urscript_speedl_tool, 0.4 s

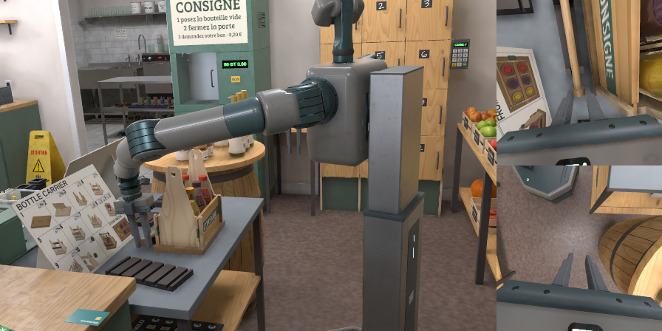R 184 569 2181, 0 100 0, -93 0 37, 30. L -388 700 1539, 13 99 -3, 96 -13 -26, 28. Base. Camera 724, -1 28 96, 100 5 0

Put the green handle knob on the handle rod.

speedl(in_tool([0.129, -0.074, -0.113, 0.00, 0.00, 0.00]), a=5) # right
rq_move(195) # right
speedl(in_tool([-0.001, 0.018, -0.144, 0.00, 0.00, 0.00]), a=5) # left
rq_move(255) # left
set_base([0.000, 0.000, 0.000])
